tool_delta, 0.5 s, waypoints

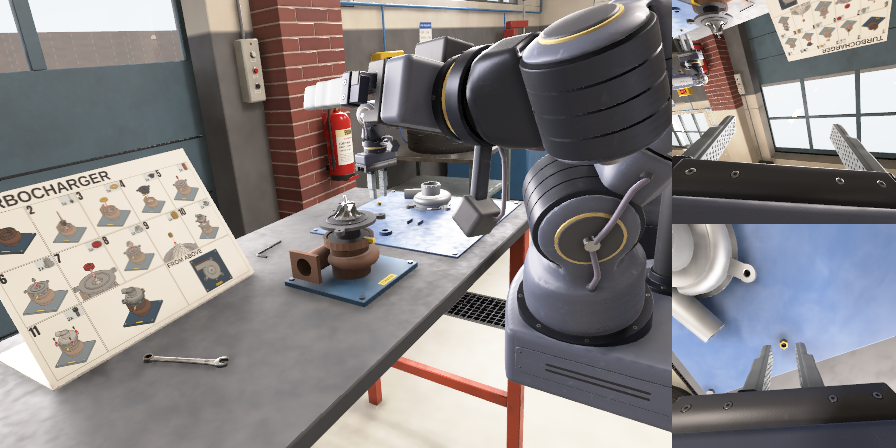R 85 358 1313, 0 100 0, -82 0 -58, 26. L 28 43 472, -53 7 85, -83 -27 -49, 110. Base. Camera 394, -3 32 95, 100 10 0

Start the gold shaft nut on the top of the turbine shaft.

R501500521 L500500500500500500500 B500500500
